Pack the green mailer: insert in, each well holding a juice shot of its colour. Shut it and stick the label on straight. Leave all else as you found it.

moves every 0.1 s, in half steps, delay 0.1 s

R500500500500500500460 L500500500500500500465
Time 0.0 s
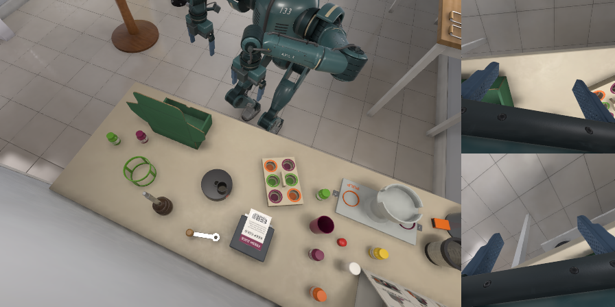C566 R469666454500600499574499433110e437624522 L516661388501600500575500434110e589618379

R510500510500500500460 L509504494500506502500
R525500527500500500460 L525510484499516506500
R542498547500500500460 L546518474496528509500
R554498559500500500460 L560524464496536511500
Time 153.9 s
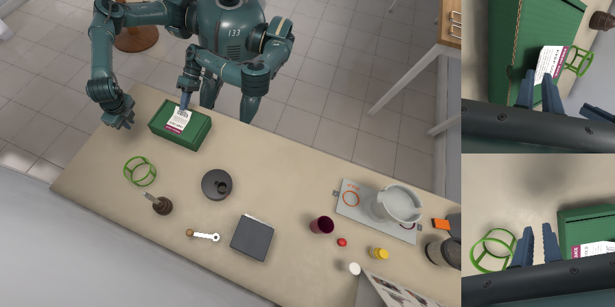C566 R408668355492599510535494594014e400613424 L452681382470570436471429436012e518620366

L488472477
L472482442
L465494424
L465504424
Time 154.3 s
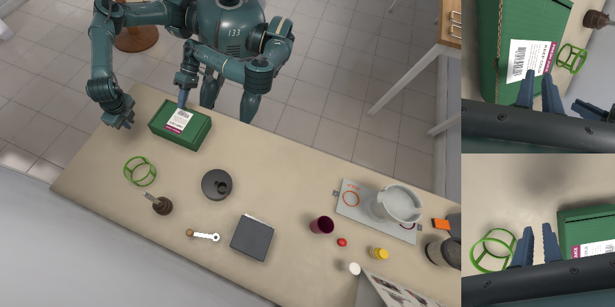C566 R408668355492599510535494594014e400613424 L449676376471571436470429436012e522620365

L468522435
L475536448e499520494
L482534464
L488526477
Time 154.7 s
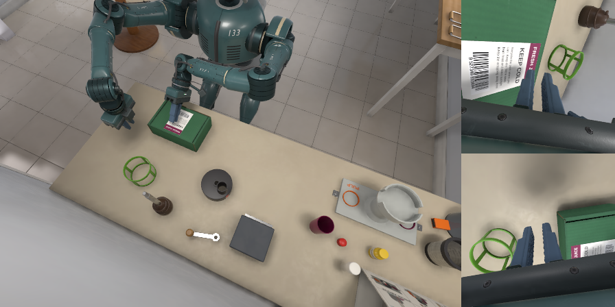C566 R407668355492599510535494594014e400613424 L443681363471571436470430436012e523624363

L496526491
L498524498
L500514500
L500508500
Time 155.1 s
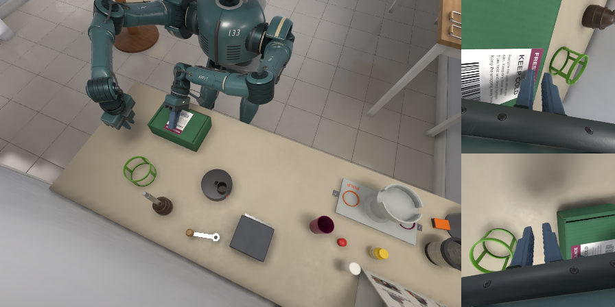C566 R408668355492599510535494594014e400613424 L442685361471570435471429436012e522626363

L500500500
L503492507
L517490538
L529494562
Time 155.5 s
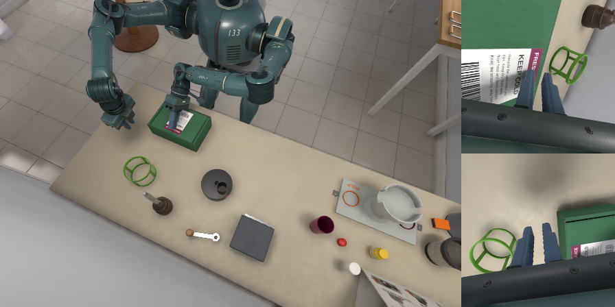C566 R407668355492599510535494594014e400613424 L443684362471571436470429436012e522625363

L522510545
L508520514
L500518498
L498510498
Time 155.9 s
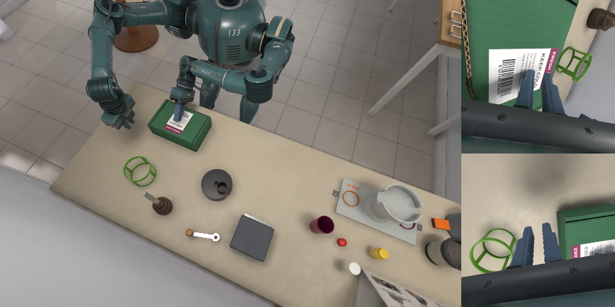C566 R408668355492599510535494594014e400613424 L446685370470570435471429436012e521626363

L498500498
L503492507
L518490536e492484509
L527496560
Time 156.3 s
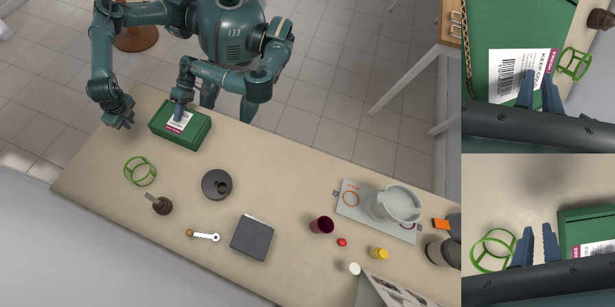C566 R407668355492599510535494594014e400613424 L447684371471571436470429436012e521624364

L520510545
L506522513
hold
hold
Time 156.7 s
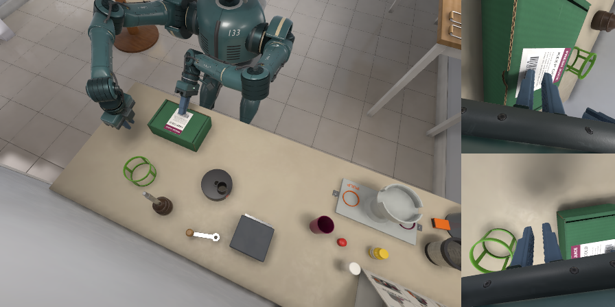C566 R408668355492599510535494594014e400613424 L450685378470570435471429436011e518625365

L499498496
L498490498
L498490498
hold
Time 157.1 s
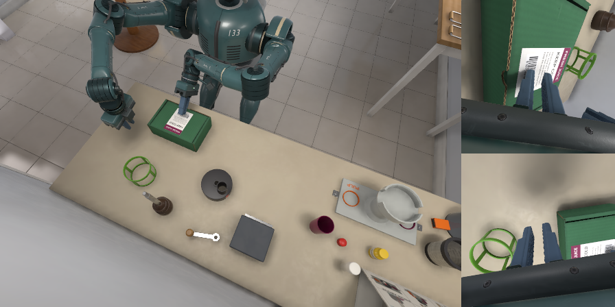C566 R407668355492599510535494594014e400613424 L450684378471571436470429436012e519624365

hold
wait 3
L500500498
hold
hold
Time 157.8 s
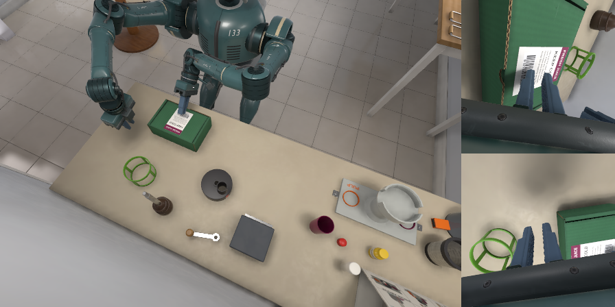C566 R407668355492599510535494594014e400613424 L450684378471571436470429436012e519624365

R500500500500500500540 L500496500500500500540
R500500500500500500540 L502476502500500500540
R500500500500500500540 L507454505500500500540
R500500500500500500540 L523434519500500500540
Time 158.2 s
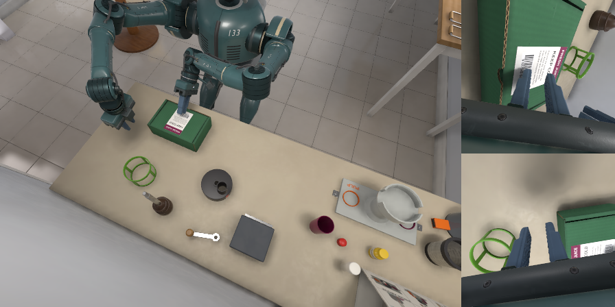C566 R407668355492599510535494594032e400613424 L450681378471571436470429436030e520621365

R500500500500500500533 L539422530500500500535
L548424538e526450511
L548432538e529440518
L539450530e526438523
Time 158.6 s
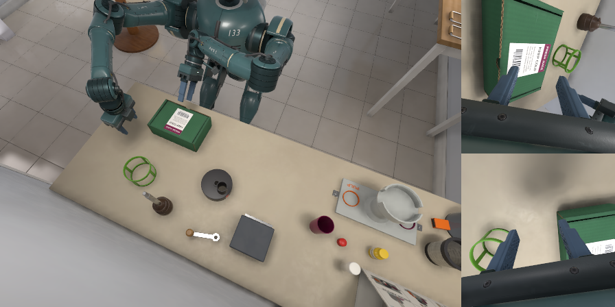C566 R407668355492599510535494594068e400613424 L458665385470571436470429436066e526611367

L527466521e519456518
L513484508e509480508
hold
L500500500
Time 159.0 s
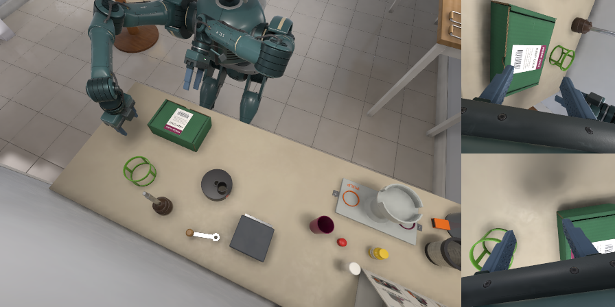C566 R408668355492599510535494594070e400613424 L463659388471571436471429436070e529605369

hold
hold
hold
hold
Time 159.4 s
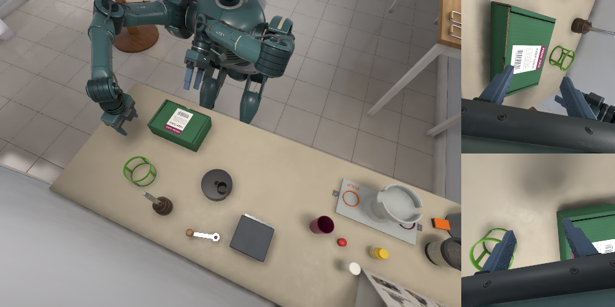C566 R407668355492599510535494594070e400613424 L463659388471571436471429436070e529605369

hold
hold
hold
hold
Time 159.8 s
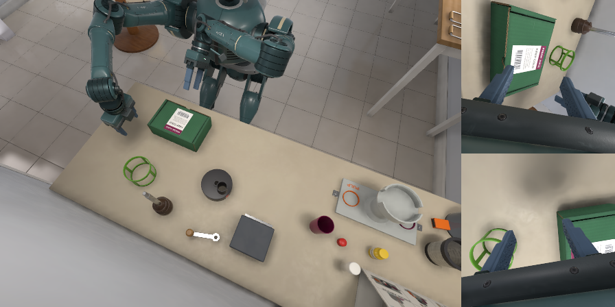C566 R407668355492599510535494594070e400613424 L463659388471571436471429436070e529605370

done
